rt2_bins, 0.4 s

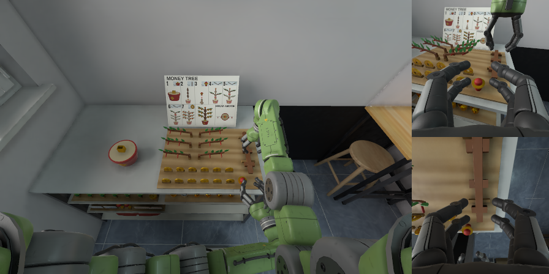R 574 -229 116, 0 0 -100, 0 -100 0, 42, tips 18 -29 147, 18 29 146, -18 29 146, -18 -29 146. L 392 -191 114, 96 20 -17, 21 -98 0, 37, tips 18 26 147, 18 -26 147, -18 -26 147, -18 26 147. Base. Head 0 52. Camera 108 -2 807, 61 0 -79, 0 -100 0

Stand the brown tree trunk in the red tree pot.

0 128 128 124 128 128 128 169 128 128 128 128 128 128 128 128 128 128 128 128 128 128 124 128 128 128 181 128 128 128 128 128 128 128 128 128 128 128 128 128 128 128 128 128
